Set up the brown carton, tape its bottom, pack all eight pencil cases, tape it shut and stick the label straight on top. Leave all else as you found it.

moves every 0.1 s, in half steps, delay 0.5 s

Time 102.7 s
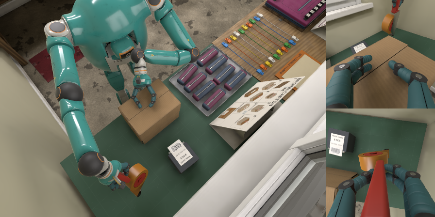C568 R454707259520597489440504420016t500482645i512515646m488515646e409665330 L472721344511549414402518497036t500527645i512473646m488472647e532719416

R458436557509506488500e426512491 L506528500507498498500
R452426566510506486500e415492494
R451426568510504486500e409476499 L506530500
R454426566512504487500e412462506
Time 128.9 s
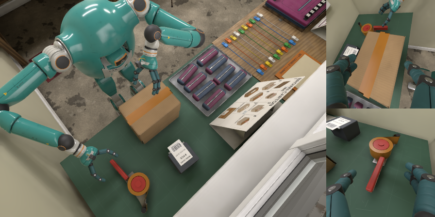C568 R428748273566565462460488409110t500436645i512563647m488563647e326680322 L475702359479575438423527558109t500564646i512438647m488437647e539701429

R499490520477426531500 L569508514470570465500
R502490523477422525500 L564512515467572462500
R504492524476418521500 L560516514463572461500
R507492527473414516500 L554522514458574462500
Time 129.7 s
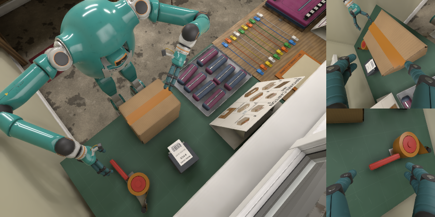C568 R425744280543590489547467418110t500436645i512563647m488563647e333679318 L503702364458569441508567573110t500564646i512438647m488437647e546703459

R517494536472404490500 L515554514437572465500
R518492534471406486500 L507564514434570466500
R519494536472406482500 L498578514434568468500
R521494537473406476500 L489598511433562472500
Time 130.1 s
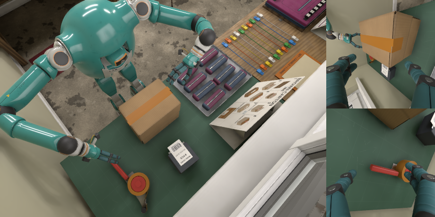C568 R426742287540592498588461473110t500436645i512563647m488563647e335680317 L513708368444563446558576528110t500564646i512438647m488437646e543712462

R521496537474408472500 L485606509440552478500
R521496537476410467500 L490568506464530486500
R523494537478412457500
R524496535483420446500e504550501 L500502500
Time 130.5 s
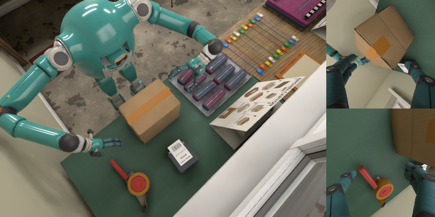C568 R430741294543590507583458537110t500436645i512563647m488563647e336681316 L516718371433555451573560467110t500564646i512438647m488437646e538724462

R524500533492426438500e510568503 L500500500
R525500531497428433500e524590502
R521502528498438435500e536594503
R514502518501464459500e526558503
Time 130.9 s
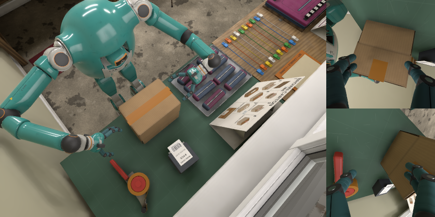C568 R434739302549584522529460587110t500436645i512563647m488563647e336687316 L514738374423547458557521420110t500564646i512438647m488437646e530737462

R504498507500488485500e510518501
hold
hold
R500502500
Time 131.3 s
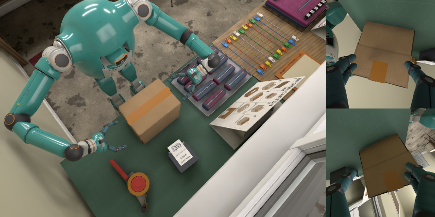C568 R441738312561560553453474584110t500436645i512563647m488563647e339702316 L514738374423547458556519419110t500564646i512438647m488437646e530737462

hold
hold
L500498500
hold
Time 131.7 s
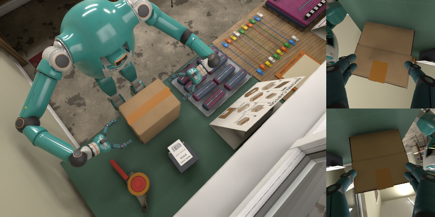C568 R442737314561548563436484575110t500436645i512563647m488563647e343709316 L514738374423548458556519419110t500564646i512438647m488437646e530737462

hold
R501502502 L499502498
R510514515 L484514490
R522524526500498500500 L470524482
R524522527 L468524481
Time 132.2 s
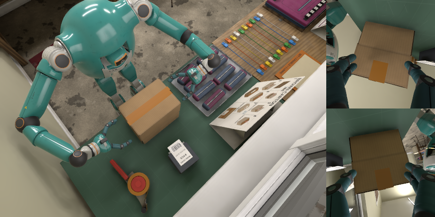C568 R442737314561548563436484575110t500436645i512563647m488563647e343709316 L514738374423548458556519419110t500564646i512438647m488437646e530736462

R520514520 L475516485
R516510517 L480510489
R515508514 L482508489
L489504493
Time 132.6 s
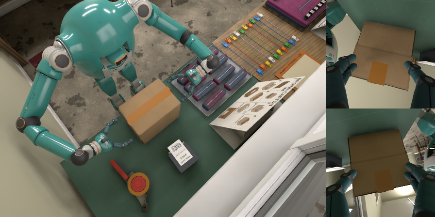C568 R444740317561548563436484575110t500436645i512563647m488563647e343710316 L511740372423548458556519419110t500564646i512438647m488437646e530737462

R506504508 Lt500499500
hold
hold
R506482508507500504500 L491482496507500506500m500501501
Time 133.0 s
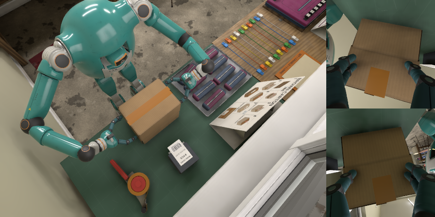C568 R448743321561549563436484575111t500435645i512563647m488563647e345714317 L506743369423548458556519419110t500565646i512438647m488437646e527740460

R506462508514500510500e514480487 L491462496513500512500
R509454506521500516500t500501501m500499501e523478483 L493454494520500520500
R507464506528500520500m500498501e529486485 L491464494524500525500m500502501
R507472506532500521500e528494489 L491472494526498528500
R509474506534502519500t500501500e527500491 L491474494525498529500m500503501
R508478508534502519500t500501500e524504494 L493478494525496531500
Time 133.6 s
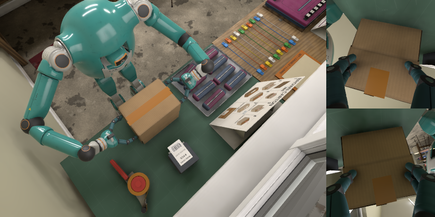C568 R448742321561548563436482575111t500436645i512563647m488564646e345714316 L506742369422547458556521420110t500564645i512438647m488436646e527740459

R508480508534504519500e520504495 L491480496525494529500
R508484508535504517500m500498501e518506496 L491484496525494529500
R509486506535506517500 L491488496523492529500m500504501
R506488508532508519500 L491490496523490529500
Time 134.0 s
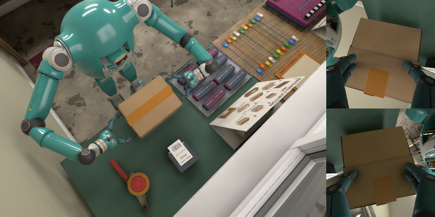C568 R448733320555544571441460570111t500436646i512563647m488564646e350710314 L506734369416541465552543426110t500564645i512438647m488436646e530736455

R506494508532508519500e508530508 L491494496523490529500
R506498508535510517500e508546517 L491498496523488529500m500505502
R508500508533512517500t500502500e503550519 L491500496523486529500
R506500508532512519500m500498501e501548521 L490498497524486527500m500505502
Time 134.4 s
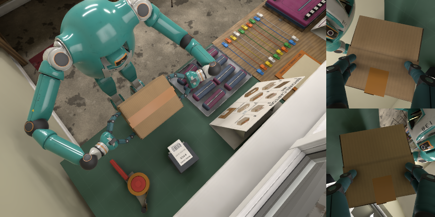C568 R448729321552534579449439560111t500436645i512563647m488564646e354710312 L506730369410529468543564436110t500564645i512438647m488435646e530736453

R506502510532512519500e498546522 L490502497524486527500
R506498508530514520500e492534521 L490498497524486525500t500501501m500506502
R506498508530514520500e488532522 L490500497524484525500
R506500508530516520500e484528521 L490500497525484523500
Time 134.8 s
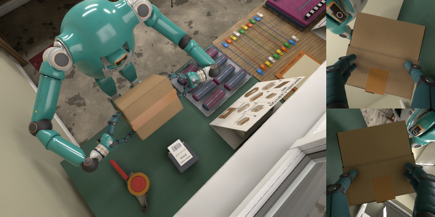C568 R448727321553520582464418543111t500435645i512563647m488563647e355716314 L506728369407513465529584454110t500564645i512438647m488436646e527739455

R506500510529516522500t500503501m500497500e484528523 L491500496525484521500m500506501
R506498510527514522500e481518518 L493498494525482521500
R506498508527514524500e476506512 L494500492525482521500t500499500
R506496508527516524500t500504502e477510515 L496500491528482520500
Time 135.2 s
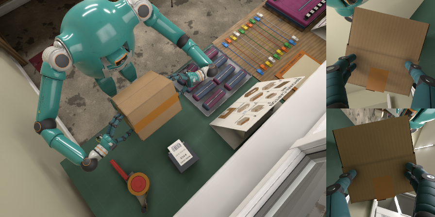C568 R448727321559510580477407528111t500435645i512563647m488563647e354724319 L506728370409502458517594470110t500564645i512438647m488436647e525742460

R505496505527516524500t500505502e479510517 L497500489528484518500
R508498502524516525500 L496500491526484517500t500497500
R510500501524516525500t500506502m500499501 L495500495526482519500
R511502499526516526500t500506501m500499501 L495502497528482520500
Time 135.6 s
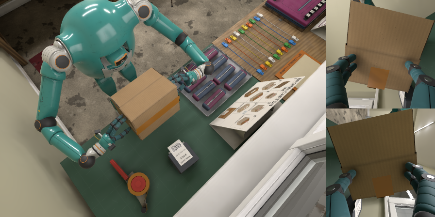C568 R449727321568503573497400507112t500434645i512563647m488563646e350729323 L506728369417495445499600492111t500566646i512438647m488437647e522745467

R511500499526516526500m500501500 L492500498528484518500m500499500
R510500501524516525500t500506501i500498500e482492504 L492498498528484518500m500496499e513476537
R507500504524516527500e482492504 L492500500528484518500t500498500i500502501e517472538
R505500505524514527500m500501500e480480499 L492502500528484518500i500503501m500497499
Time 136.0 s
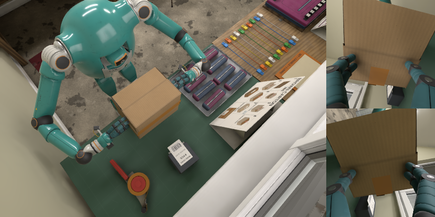C568 R450727320576504565515402489111t500434645i512564647m488562646e344730325 L507728368425495434484598511110t500565646i512436646m488438647e521745474

R505504505524514527500i500497501 L490504499529484516500
R505506505523514529500 L492506498531484516500
R504510507523514529500t500506501i500496501 L492510498531486516500t500498501i500504501
R506512508521512528500 L492514498531488516500
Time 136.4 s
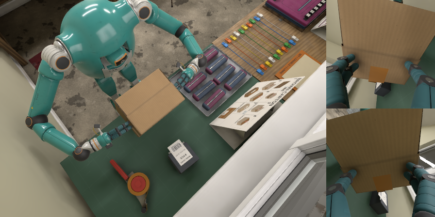C568 R451727319582509556531410470111t500435646i512565646m488562647e340727326 L507728368435501424468590529109t500564645i512435646m488440647e523742482

R507516506523510529500t500507501i500496501 L492516498531488516500i500504501
R507520506523510531500 L490518497533490517500i500504501
R507520506523510531500 L493520496533490517500i500504501
R509522506523508531500i500495502e511466482 L493522496533492517500t500497501
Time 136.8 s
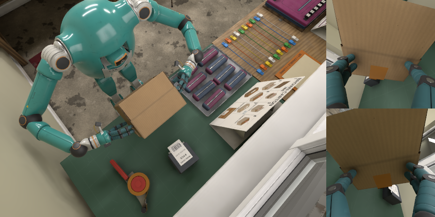C568 R451729319584519550545424453111t500435645i512565646m488563647e336720324 L507729368443511418452576544110t500564645i512435646m488437647e527734489

R509524506523508531500t500507502 L493522496533492517500i500505501
R509524506523506529500 L493524496532494519500t500496502i500505502e522462481
R509526506525504529500t500507502i500495501 L493526496532494519500
R511528507525504529500 L493528494532494521500
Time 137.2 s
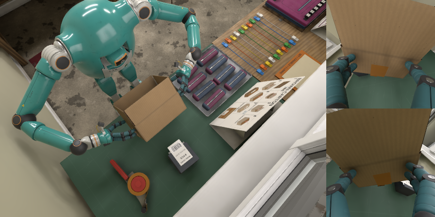C568 R451732319583530548555441441111t500435645i512564646m488563647e335712321 L507733369448523418442560554111t500565645i512436646m488437647e533724491

R510530509525504529500 L493530494532496521500i500505501
R510534509527504530500i500495501 L493532494531496523500t500495501i500505501
R509538506527504530500 L493536494531496523500
R509542506526504528500 L494540492529498522500
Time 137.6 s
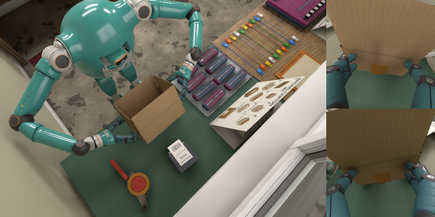C568 R451738318576542550564468430111t500435645i512564647m488563647e338706318 L507739369447538424431534564111t500565645i512436646m488437647e538715488

R509542506523504523500 L494540492525498521500
R508538508515502514500 L491536494515496514500
R508530510 L491532496
R508522510 L491522496i500502500
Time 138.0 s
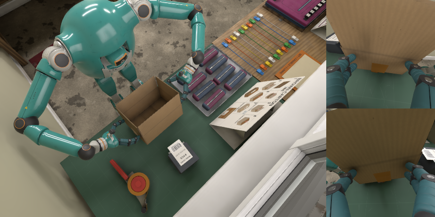C568 R451745318566549557567496426110t500436646i512563647m488563647e345707315 L507746369442547434427507568110t500565646i512437647m488437647e541713483

R508512510502502501500i500497500
Rt500505501
Li500501500
R506504508 L495504495
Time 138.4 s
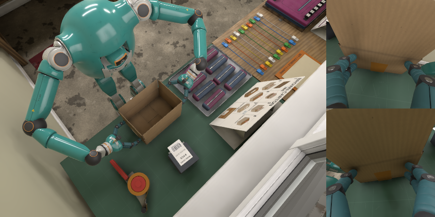C568 R451753318558550565566518427109t500437646i512562647m488563647e351710313 L507754369435550442428485568109t500564646i512439647m488437647e540716478

R500502500t500504501i500498501 L503500503i500500499
R490496489 L513496512t500495500i500499500
R481492478i500500501e486482498 L522492518t500498500i500498500
R478490475t500497499i500502500 L523490521t500502499i500498500
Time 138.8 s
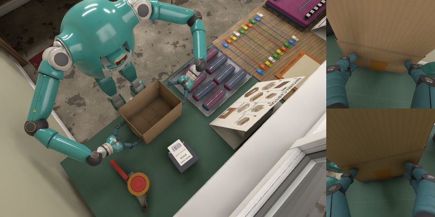C568 R451755318557549565566520427108t500437646i512562646m488563647e352712314 L507756369435549442428484568109t500564646i512439647m488437647e540717477

R485494486t500496499 L515494514t500504499
Rt500496499i500502499
Lt500502500
hold
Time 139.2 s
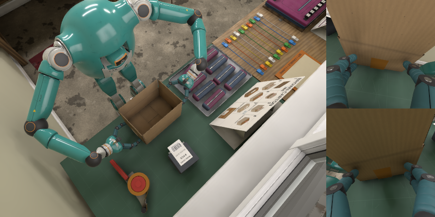C568 R449755317558549565565520427104t500441647i512560647m488563647e352712314 L509755371436550442427484567105t500560646i512439647m488437647e540717479

R495494503t500505500i500496500m500496500 L502494501
R466464518t500513500i500487500m500488500 L511470511
R433432534 L522450520e509460519
R418414544i500488500m500489500 L516462517
R422420546500500500500t500504500i500488500m500488500 L509486506502502499500t500495500i500504500m500505500
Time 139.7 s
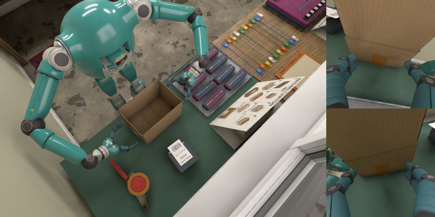C568 R447754314558549565565519427109t500437646i512562647m488563647e350709313 L511754373436550441427484566108t500563645i512438647m488437647e540715482

R454452527t500503500i500488500m500488500 L527498499509502488500t500487500i500512500m500512500
R485484509t500505500i500488500m500488500 L553498495516502477500i500512500m500512500
Rt500508500i500488500m500488500 L564498494520502472500t500492500i500512500m500512500
Rt500509500i500489500m500488500 L565498497520502472500t500496500i500512500m500512500
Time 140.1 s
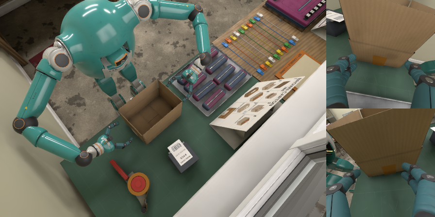C568 R440746318558550564565519426089t500447646i512553646m488554647e341702315 L514749376436550441427484566109t500564645i512438647m488437647e541711484

Rt500509500i500495500m500495500 L563496498520504472500t500496500i500511500m500511500
Rt500511500i500496500m500495500 L563496498522504473500t500494500i500505500m500505500
Rt500508500i500499500m500499500 L563498496522504473500t500492500i500504500m500504500
Rt500507499i500492499m500492499 L563500496522504471500t500499500i500501500m500501500
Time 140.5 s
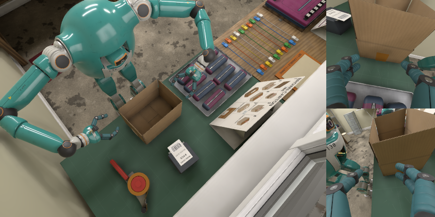C568 R429735324558550564565519426071t500451646i512539646m488540647e330689320 L520747376440559445426487566089t500554646i512447647m488447646e543706482

Rt500503500i500498500m500498500 L563498496522504471500t500495500i500508500m500508500
Rt500506499i500496499m500495499 L561498495522504473500t500497500i500501500m500501500
Rt500515497i500491498m500491498 L561498495522504473500t500495500
Rt500501500i500502500m500502500 L567500495522504471500
